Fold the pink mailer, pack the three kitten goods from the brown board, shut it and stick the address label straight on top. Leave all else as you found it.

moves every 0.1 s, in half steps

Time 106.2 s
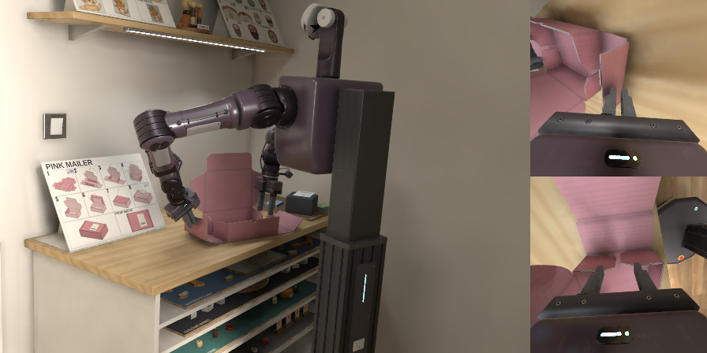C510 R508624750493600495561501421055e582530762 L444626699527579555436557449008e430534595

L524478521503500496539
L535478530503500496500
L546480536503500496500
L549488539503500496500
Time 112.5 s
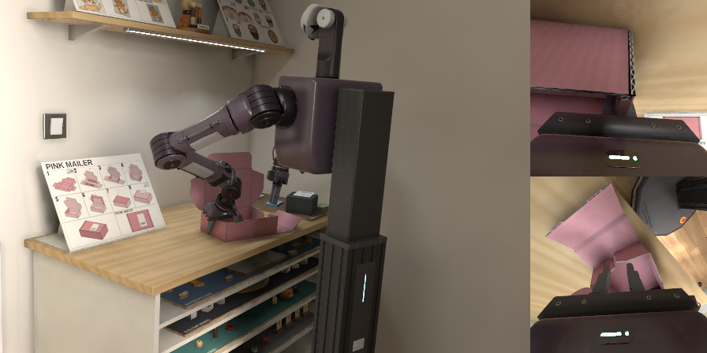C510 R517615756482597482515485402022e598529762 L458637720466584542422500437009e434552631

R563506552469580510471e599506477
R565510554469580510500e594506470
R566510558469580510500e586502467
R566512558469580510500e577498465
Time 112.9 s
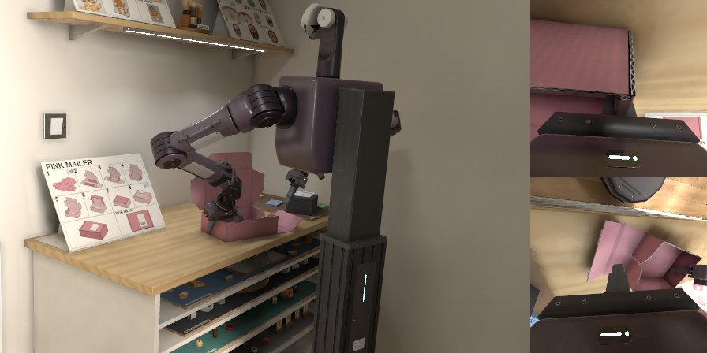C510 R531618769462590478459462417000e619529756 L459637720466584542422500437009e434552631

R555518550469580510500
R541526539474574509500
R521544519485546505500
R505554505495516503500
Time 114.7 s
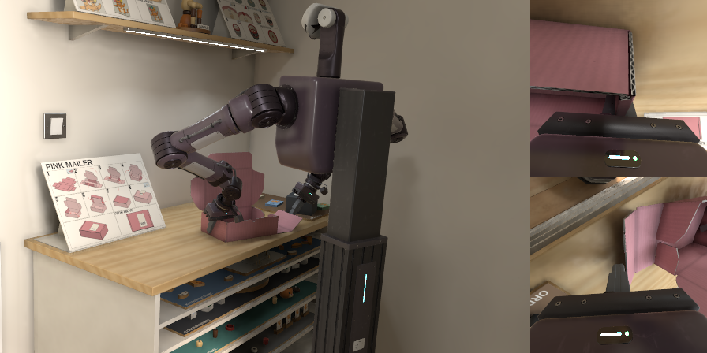C510 R534633778449584482433448447000e624535752 L459637720466584542422500437009e434552631

R479514492
R476494479497500505500
R470476469492500511500
R482474468496502509500
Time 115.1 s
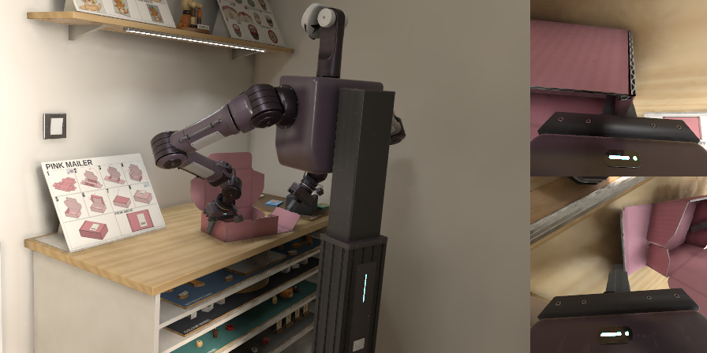C510 R530632774446582479435444448000e622536752 L459637720466584542422500437009e434552631

R494478470503504507510
R493480474507506506509
R484482478509508506528
R483482482
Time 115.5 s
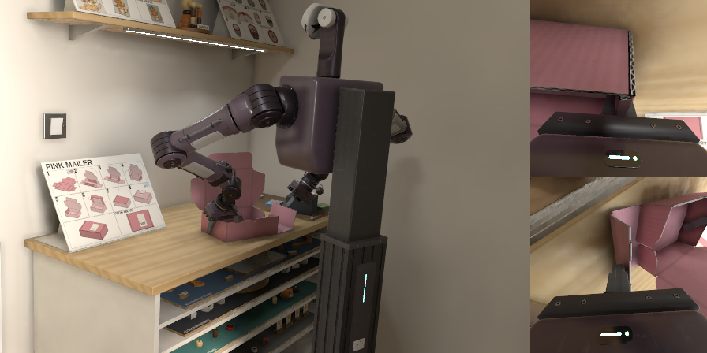C510 R527627769442580485435443449000e627535750 L459637720466584543422500438009e433552631

R485482485502500502540
R481480484499500504539e493494507
R474478478497500504529
R464478468497500504500
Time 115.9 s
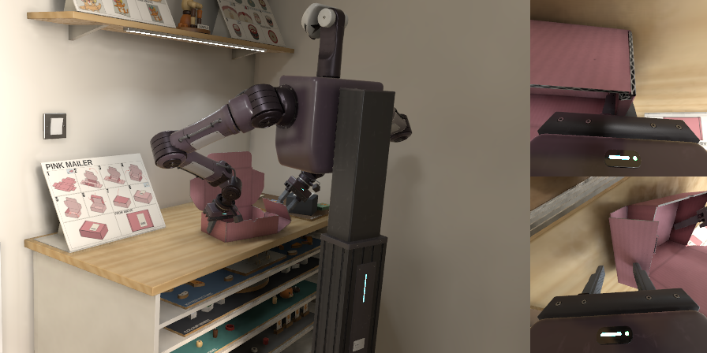C510 R522623765439578485436441450052e627533750 L459637720467584543422501437009e433552631

R455482460497500504500
R452488457497498504500
R449494459494498507500
R443498452483502523500
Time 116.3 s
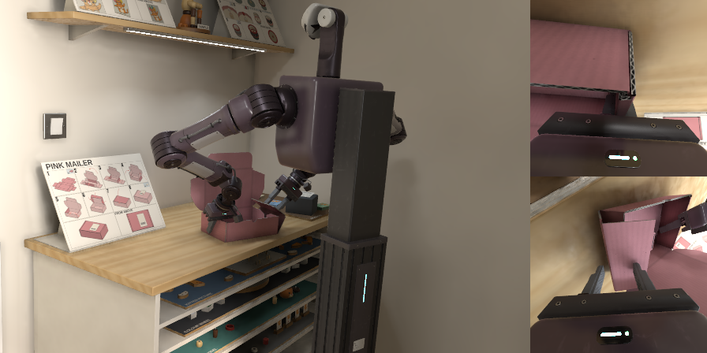C510 R511621756435574482440436452052e623536752 L458637720466584542422500437009e434552631

R441500451477504534500
R462502468490502518500
R482504488512502492500
R487506495526504475500
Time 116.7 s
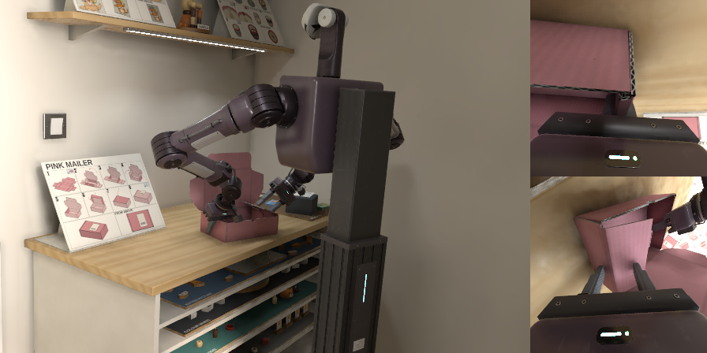C510 R505621751429568480445429456053e621541751 L458637719466584542422500437009e434552631

R486510497533506468500e457498522
R484512499537506467500
R485516501541506470497
R487518505540506473500
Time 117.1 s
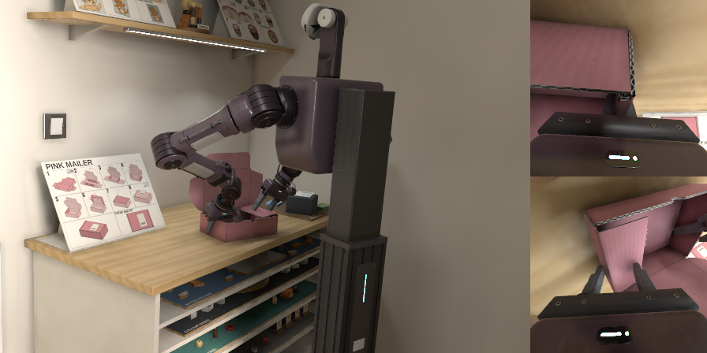C510 R502624751447585505428459443053e611542755 L458637719465584541423500436009e434553631

R489520506537504479500
R493512505525502489500
hold
R498502500500500500500
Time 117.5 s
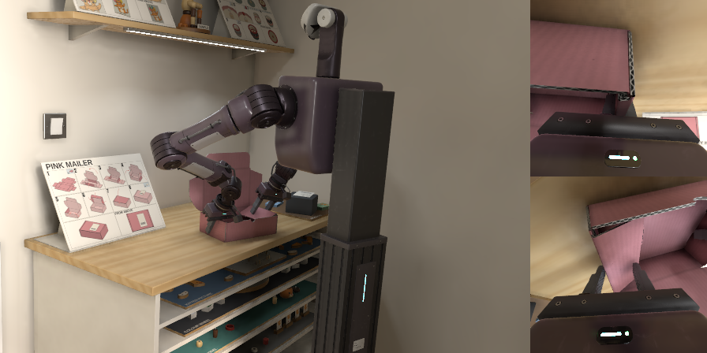C510 R501626752457588522424478439050e603544757 L458637719465584541423500436009e434553631

hold
hold
hold
R497510504511500494503
R494516509523502488490
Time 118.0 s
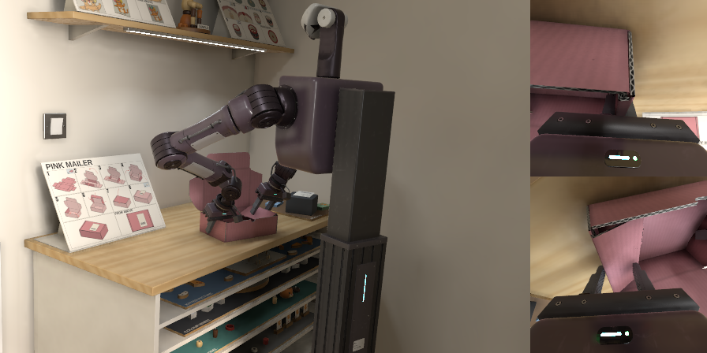C510 R501627753459588524423481439050e601545757 L458637720465584542423500436009e434553631

R494520511522502492500
R498520512518502500497
R502522511516502501500
R499522506512500500500
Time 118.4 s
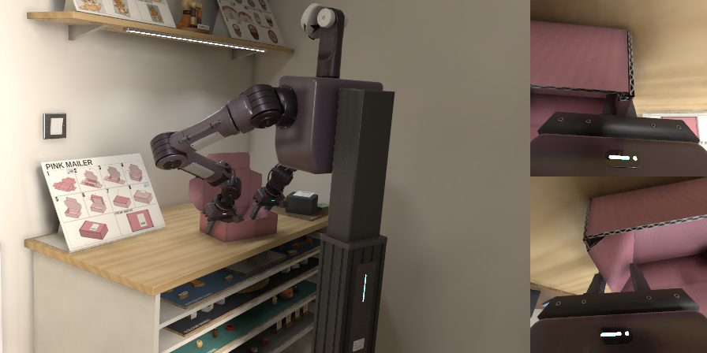C510 R500631755462584538422492438042e597548756 L458637720465584542423500436009e434553631

R500524508513500498500
R503520513513500497473
R513512515509500496500e493496503
R521504517505500497500e503488505
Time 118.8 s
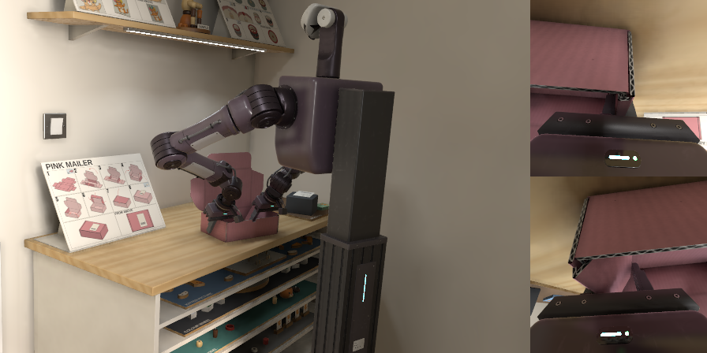C510 R500635756463582544422499437045e595548756 L459637720466584542423500437009e434553631

R519504516502502498460
R514504513502502500490
R503502505502500500490
R498500500502500500495
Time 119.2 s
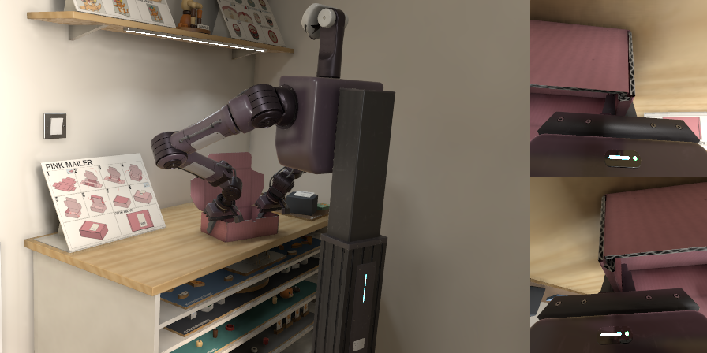C510 R503635758464583544422500437015e596547756 L459637720466584542422500437009e434552631

R500498500502502500492
R502494500502502500484
R500490500
hold
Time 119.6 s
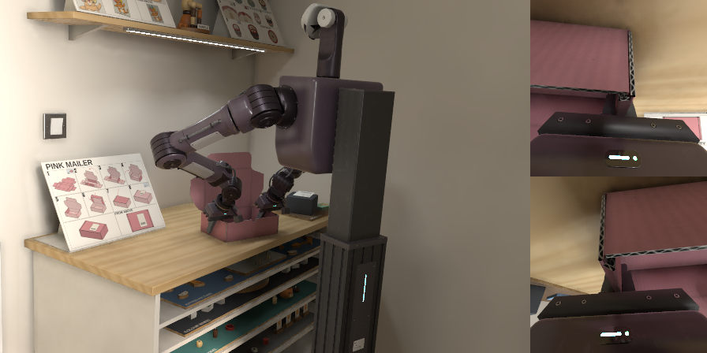C510 R503635759465582544422500437009e597547756 L458637720466584543422501437009e434552631

hold
hold
hold
hold
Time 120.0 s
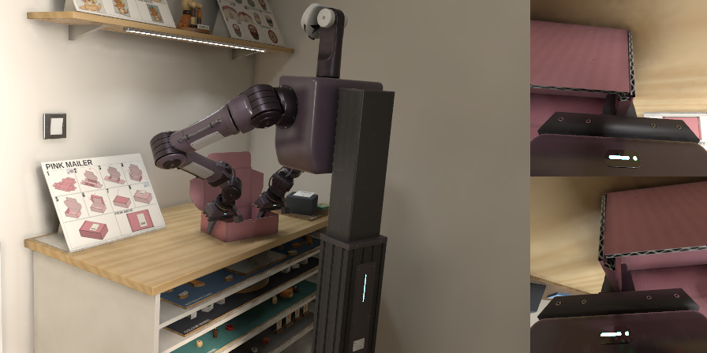C510 R503635759465582545422501437008e596547756 L458637720466584543422501437009e434552631

hold
hold
R500506498500502502509 L500500498500502502509
R500514498
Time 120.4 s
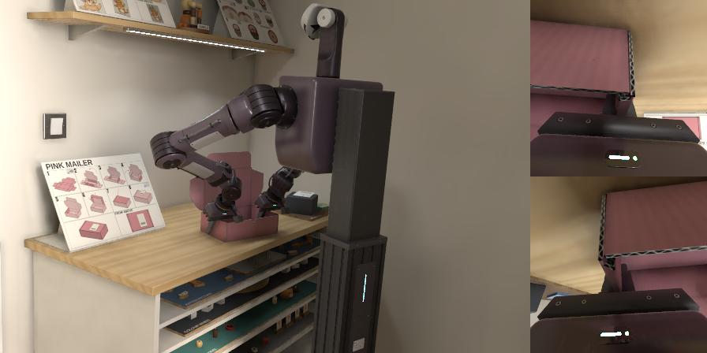C510 R503635759465582545422501437008e596547756 L458637720466584543422500437009e434552631

R502518498 L505506497
R505524497 L505510497
R505528495502500500509 L507516495
R507532495 L507520495
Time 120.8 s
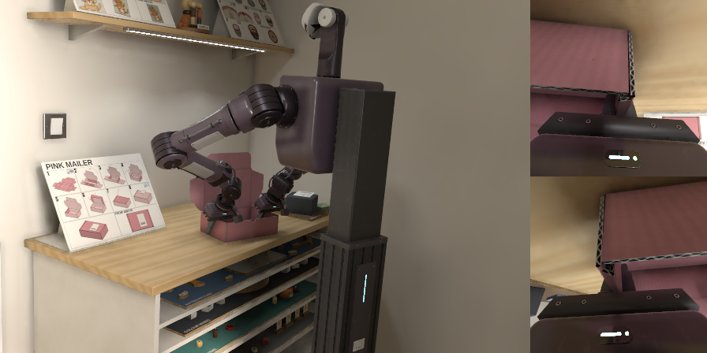C510 R503636759465582544422500438010e596548756 L458637720466584542422500437010e434552631

R507532495 L507524495
R507530495 L507524495
R505528495504498501500
L507522495
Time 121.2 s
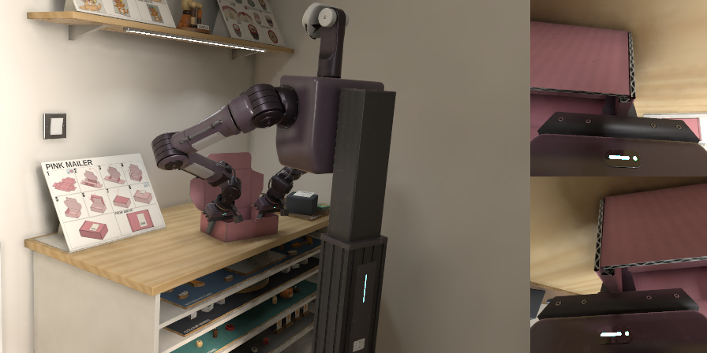C510 R503637759466583544421500438010e596549756 L458638720466585541423500437010e434553631

L507522495504502503500
hold
hold
hold
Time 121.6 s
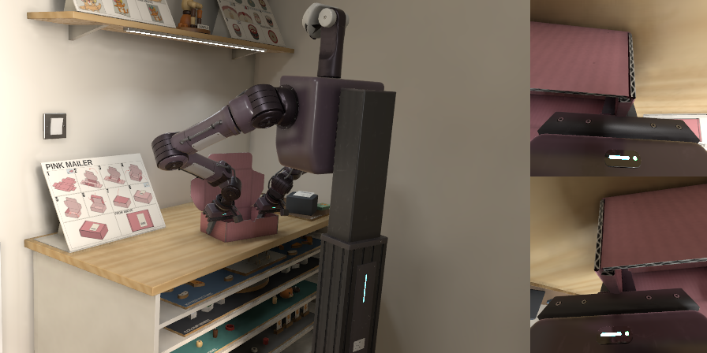C510 R503637758466583543421499438010e596549756 L458638720467585541423500437010e434553631

R503512496504498501490 L504508499502502502490
R500498498500500500500 L502498500500500500500
R500488498 L500486502
R500478498e499488504 L500476502
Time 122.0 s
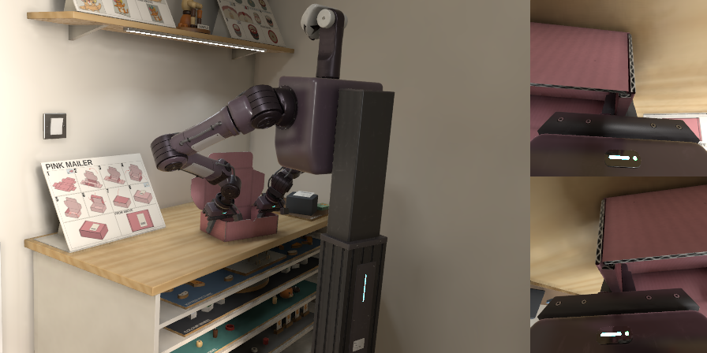C510 R503636759466584543422499438009e596549756 L458636720467585540422500437009e434554630

R501474496 L502474500
R501476496 L502474498
R501486496 L502484498
hold
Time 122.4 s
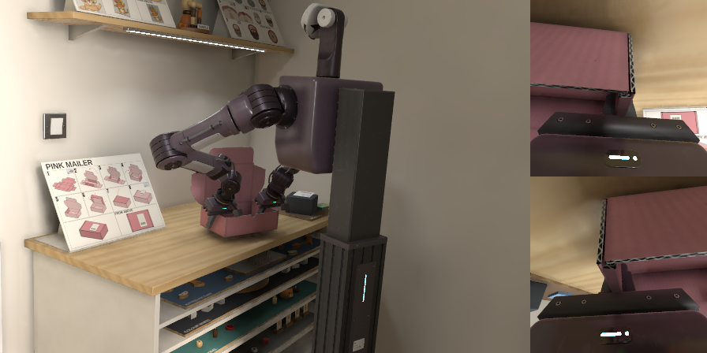C510 R503632758465583543422500438009e597547756 L458632720467585541422500437009e434553630

hold
hold
B500497505
B499492514
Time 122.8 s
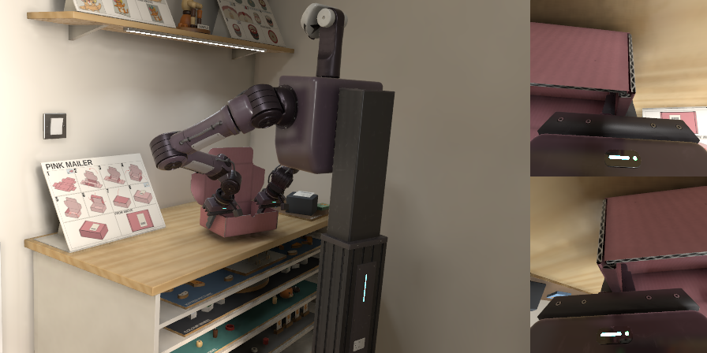C510 R502632758465583543422500437009e597547757 L458632719466585541423500436009e434553629

B498486525
B498480534
B497475543
B497470552
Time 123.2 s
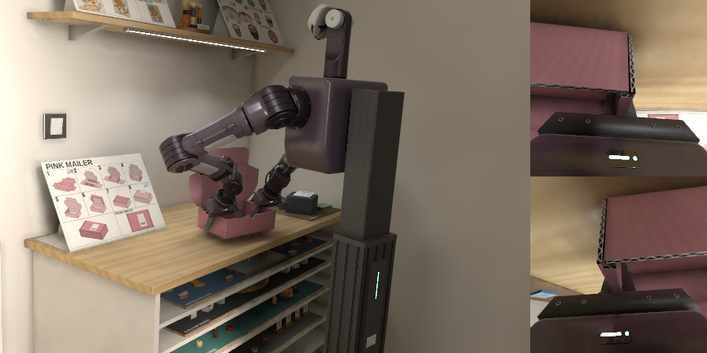C510 R497632756460583539430500429009e592547765 L457632712462585537431500428009e443553622

B497466559
L504498501 B497462565
B497460570
B497457575
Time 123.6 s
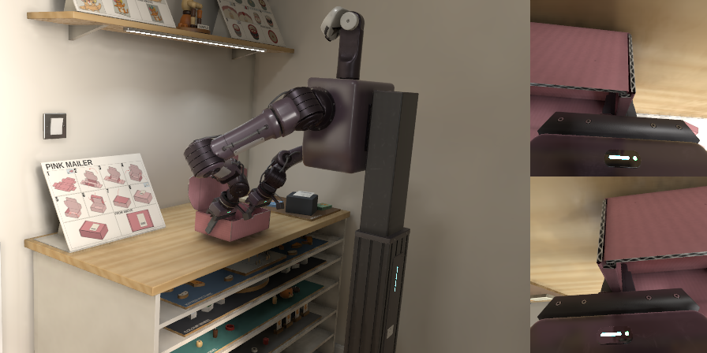C510 R489632752453583530446500416009e580547779 L459632701455585528447500415009e462553610

B496456578
B496455579
B497454579
B497455578
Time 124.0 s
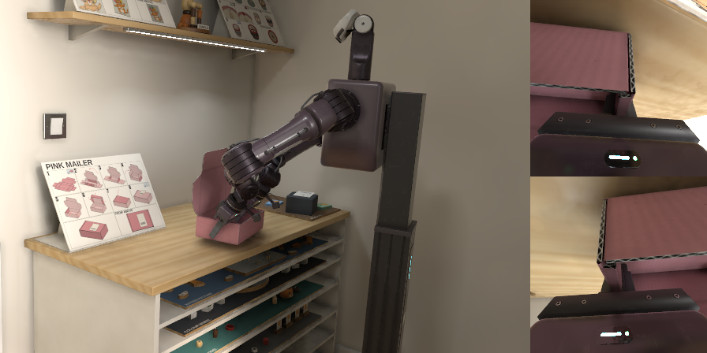C510 R481632746448583519465500406009e563547793 L463632689450585518466500406009e489553600

B497457575
B497459572
B497461567
B497465560
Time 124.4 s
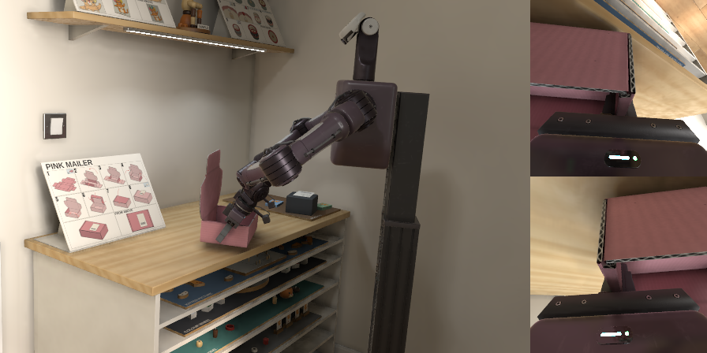C510 R474632737445583506489500401009e544547802 L470632678447585505490500400009e514553597

B497470553
B497475545
B498479537
B498484528
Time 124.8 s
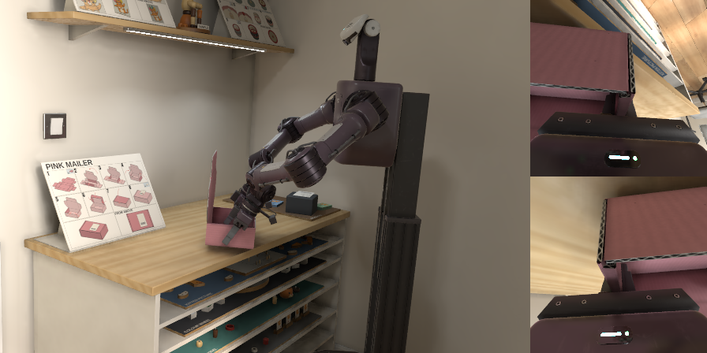C510 R471632732445583499502500400009e531547805 L475632673447585498503500400009e531553598

B499490517
B499496507
hold
hold
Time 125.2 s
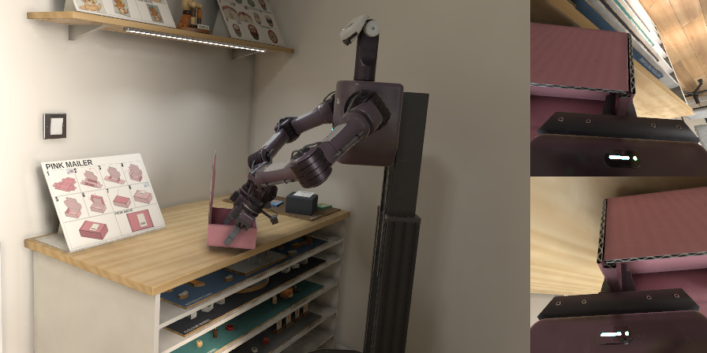C510 R471632731445583497504500400009e528547806 L476632672447585497506500400009e534553599

hold
hold
hold
R495500503 L495500503
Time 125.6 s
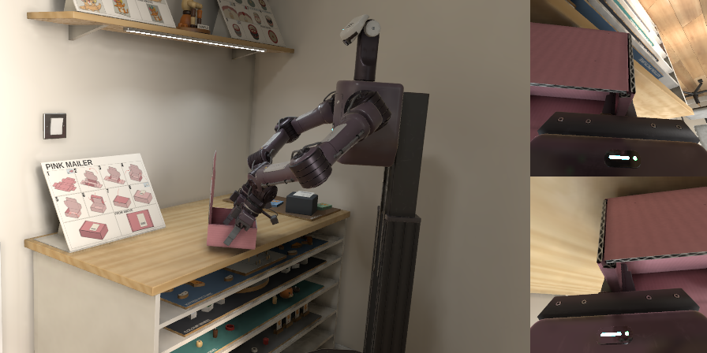C510 R471632731445583497504500400009e528547806 L476632672447585497505500400009e534553599

R487500503 L489500504
R475502495 L474502497
R464506485 L464504487
R459510479 L459508479
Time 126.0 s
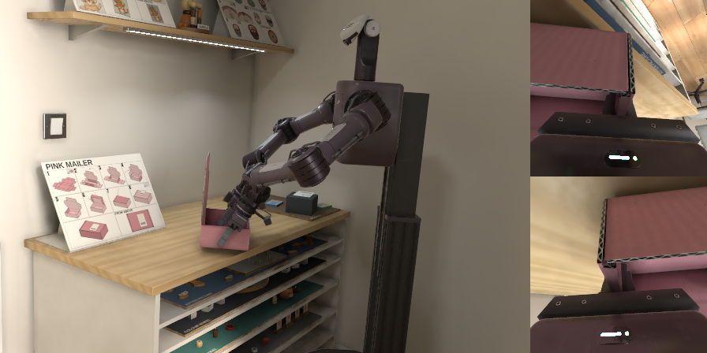C510 R464633729445584497504499400009e526548803 L469634670447585497505500400009e533552600

R459510479 L459510479
R469508483 L469508483
R478508487 L478506489
R489508494e489502483 L491508496
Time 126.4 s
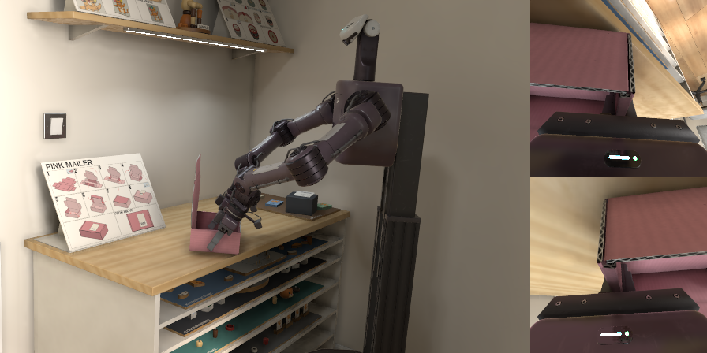C510 R458635726445584497504500400009e523550797 L463636667447585497505500400009e532552600

R498508500e492500488 L500508500
R502504500
R502502500 L502500500
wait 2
R502502500500502502513 L502500502500500502513
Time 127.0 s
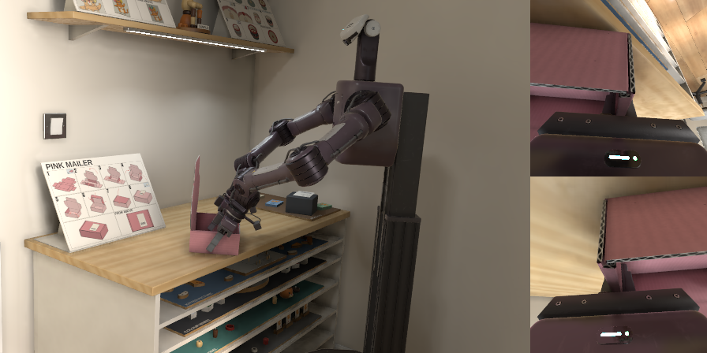C510 R457636725445584497504500400009e522549796 L462637666448585497505500400009e532552601

hold
hold
L502500500
R502500500500502502500
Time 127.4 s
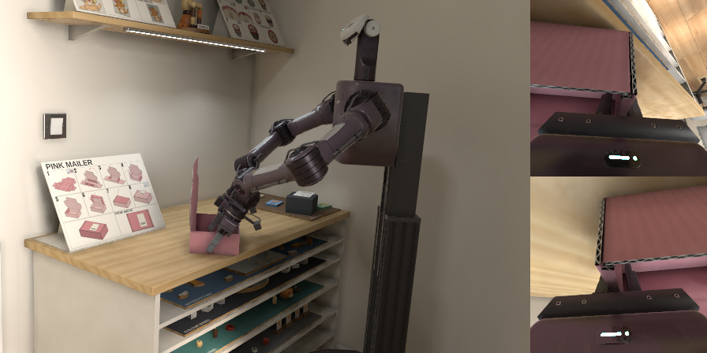C510 R457637725445584497504499400022e522550796 L462637667447585498505500400022e532552601

hold
R508482502 L509484498e496490497
R520452504500500500500 L517458497500500500500
R528418504500498500504 L522426500500500500504
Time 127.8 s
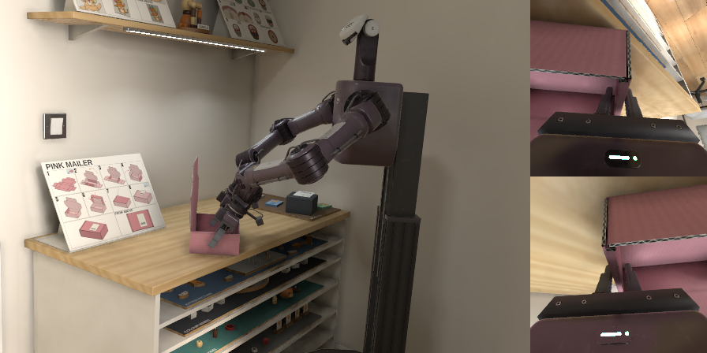C510 R460630726446584497504499400022e523549798 L464631666448585497505500400022e532550599

R535394501e500476518 L527402506e498486491
R544398513508480491513 L540398492498506498516e502476482
R558426538521452476500 L557414463496518491500e521462457
R573456562530432465521 L570436437493528486525
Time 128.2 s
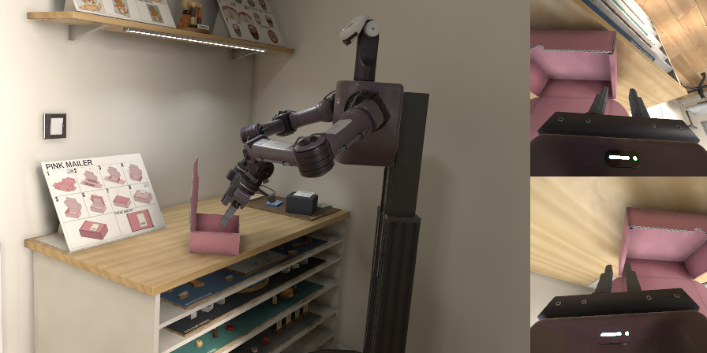C510 R471611731456590493529507404022e524541805 L475611662451587501496499400045e535545593

R587472583530426463500e528444553 L580452420491532486500
R592484598530426465526e534428556 L584460417491532486513
R591492606530426465500e531420547 L583458421493532486500
R580498606522422472506e549436549 L573460431493530486508
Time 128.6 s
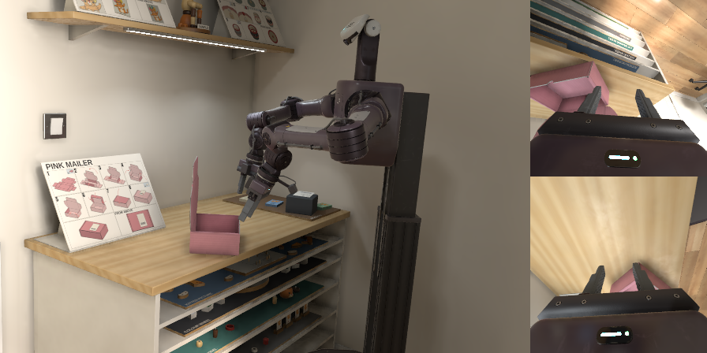C510 R489608752483599497577511438056e531526817 L492602645460592506472494404069e553531578

R569502604510414480500e578460557 L556466444494524489500
R561504602503408484505e591480553 L538478465496516491500
R553506599500408488500e585482542 L517490485
R547508599500408488505e574488529 L505498497
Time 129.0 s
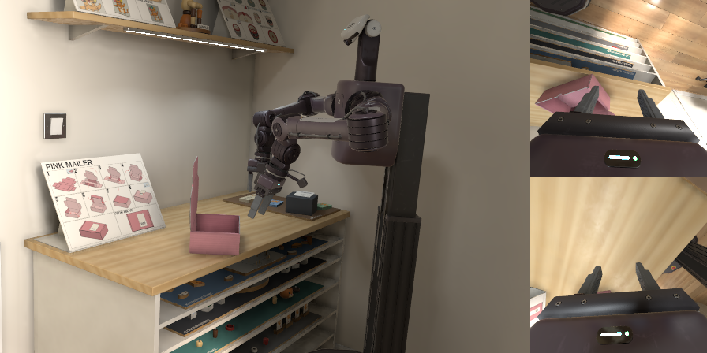C510 R502609774497600493600503501066e550519829 L499598639466594507462494408070e564524573

R543506599500410490500
R547506601500410492504
R549506608497412493500
R553506613494418499500
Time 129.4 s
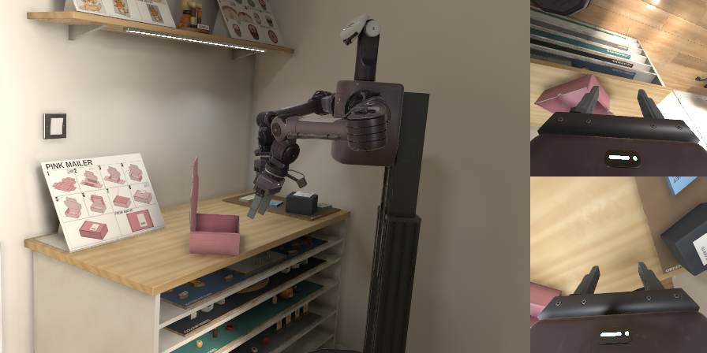C510 R512611797508599493578498563071e566518833 L499598639466594507462494408070e564524573

R554504613491424506500
R558502614488426510505
R565500613488426510500e584492497
R572500607487426512500
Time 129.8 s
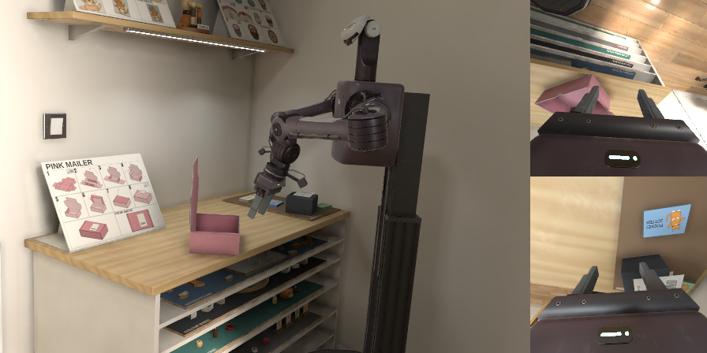C510 R525612823507599488532510594076e586515833 L499598639466594507462494408070e564524573

R582498598485424511500
R593494586488422510504e554468486
R604492570492420511500e546450483
R614492554500416512500e562444474
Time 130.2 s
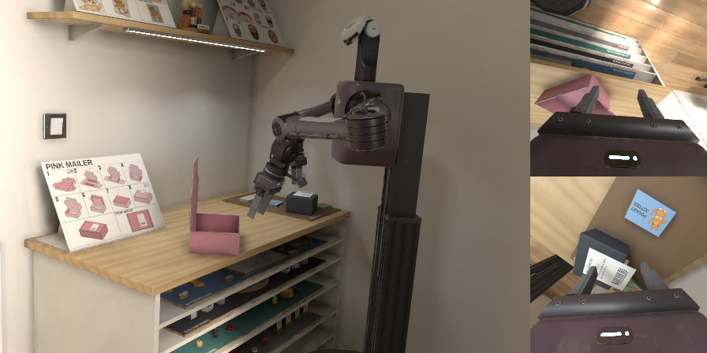C510 R543611839507598483481518596080e600508830 L499598639466594507462493408070e564524573

R619492537509414514500e582444460
R616500520517414516500e586446448
R606512509519414516500e570442445
R581522504514426513500e528440463
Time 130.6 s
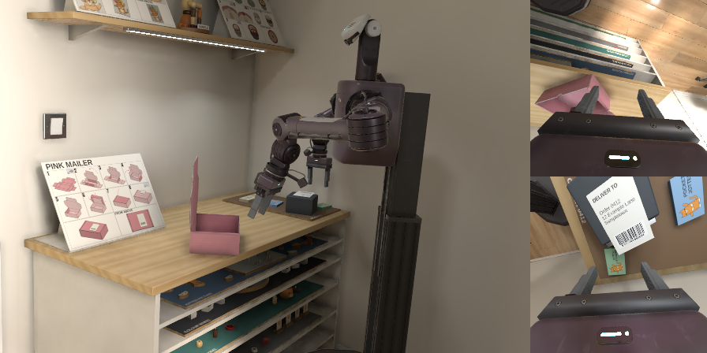C510 R570612845502600498420502560080e617496820 L499598639466594507462494408070e564524573

R548530506507452507500e487458491
R527534510502470502500e461472512
R519532508500476500500e439468520
R512518502e452476515
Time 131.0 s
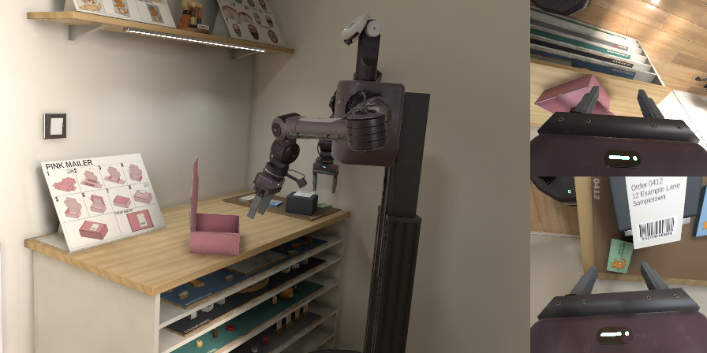C510 R576619847500600500408500540080e609487820 L499598639466594507462494408070e564524573

R507504497500496500500
hold
hold
hold
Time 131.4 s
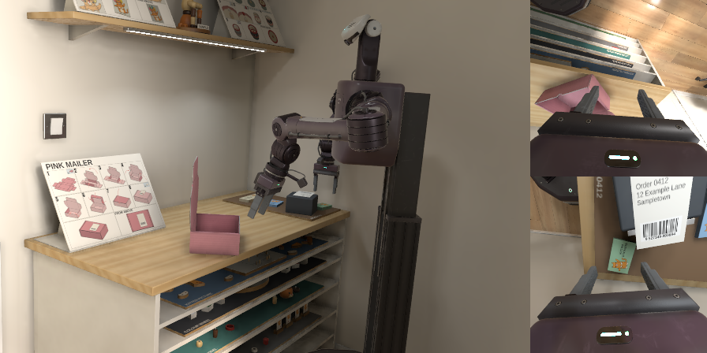C510 R576619847500600500408500539080e607486821 L499598639466594507462494408070e564524573

hold
R500500500 L500500498
R500500500
hold
hold
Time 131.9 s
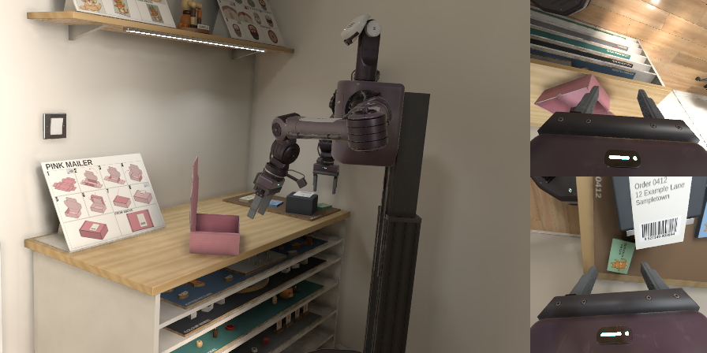C510 R576620847500600500408500539080e607486821 L499598638466594507462494408070e564524573

R502516502500518500500e482504511
R499536506500534500500e471520521
R499544506500538500500
R499544506500536500500
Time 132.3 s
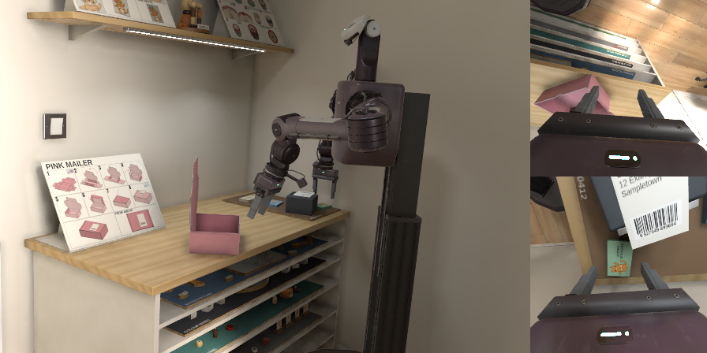C510 R575626848500600500418500557080e603490825 L499599638466594507462494408070e564524573

R502546502500524500500
R502546498
R502538498
R502528498502500500496
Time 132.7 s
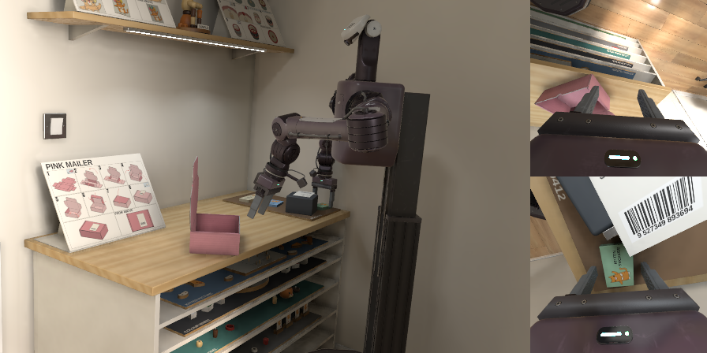C510 R575636849500600499424501565080e598497828 L499598639466594507462494408070e564524573

R502514498
hold
R502498498
hold
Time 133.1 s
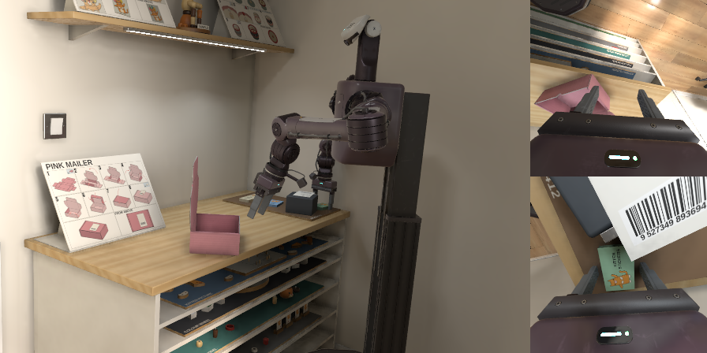C510 R575638848500600500424500565076e597499829 L499598639466594507462494408070e564524573

R500498498500500500496
hold
R502498498500500500496
hold
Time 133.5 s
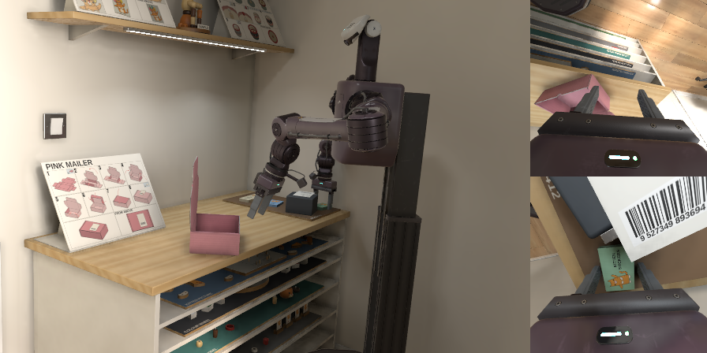C510 R575638848500600500424500565068e597499829 L499598639466594507462494408070e564524573

R502498498500500500496
hold
R500498500500500500496
hold
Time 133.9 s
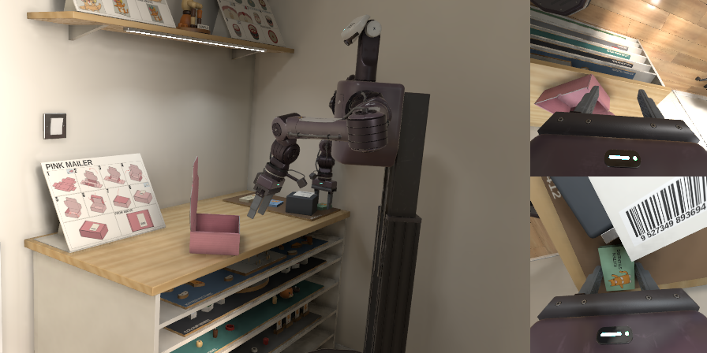C510 R575638848500600500424500565060e597498829 L499598639466594507462494408070e564524573

R502500498500500502496
hold
R502498498500500500496
hold
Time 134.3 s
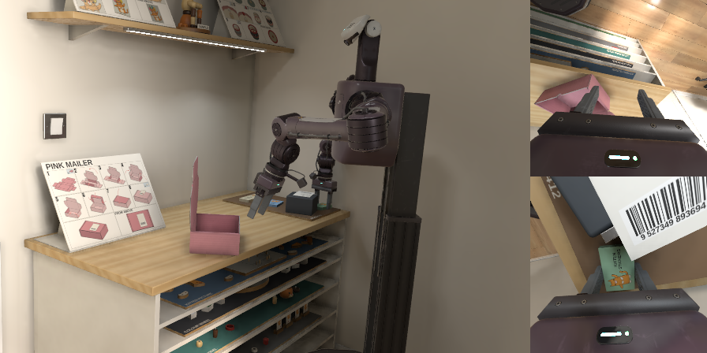C510 R575638848500600500424500565055e597498829 L499598639466594507462494408070e564524573

hold
R502496498
R504484499500500500496
R511468498e525478487
R518446493e537462477
